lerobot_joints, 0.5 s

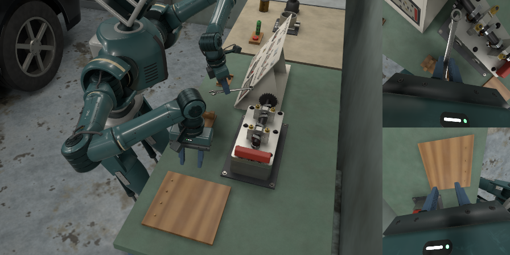R joints 97 75 -76 110 -81 109 121, 384 -373 1054, 0 0 -100, -99 -10 0, 40. L joints 124 19 -108 118 -80 79 -56, 381 48 1020, 29 12 -95, 49 -87 4, 13. Torso joints 368. Base. Camera 616 -1061 1823, -24 71 -66, 95 32 0
{"right_j1.pos": 97.1, "right_j2.pos": 75.4, "right_j3.pos": -75.6, "right_j4.pos": 109.9, "right_j5.pos": -80.7, "right_j6.pos": 109.4, "right_j7.pos": 120.5, "right_grip.pos": 37, "left_j1.pos": 124.1, "left_j2.pos": 18.6, "left_j3.pos": -107.8, "left_j4.pos": 118.1, "left_j5.pos": -80.3, "left_j6.pos": 78.8, "left_j7.pos": -56.0, "left_grip.pos": 12, "t1.pos": 367.8, "forward.pos": 0.0, "left.pos": 0.0, "turn_left.pos": 0.0}

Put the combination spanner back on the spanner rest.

{"right_j1.pos": 97.1, "right_j2.pos": 75.5, "right_j3.pos": -75.6, "right_j4.pos": 110.0, "right_j5.pos": -80.7, "right_j6.pos": 109.4, "right_j7.pos": 120.5, "right_grip.pos": 37, "left_j1.pos": 130.5, "left_j2.pos": 34.8, "left_j3.pos": -116.3, "left_j4.pos": 137.0, "left_j5.pos": -77.3, "left_j6.pos": 81.8, "left_j7.pos": -28.0, "left_grip.pos": 0, "t1.pos": 368.0, "forward.pos": 0.1, "left.pos": 0.0, "turn_left.pos": 0.0}
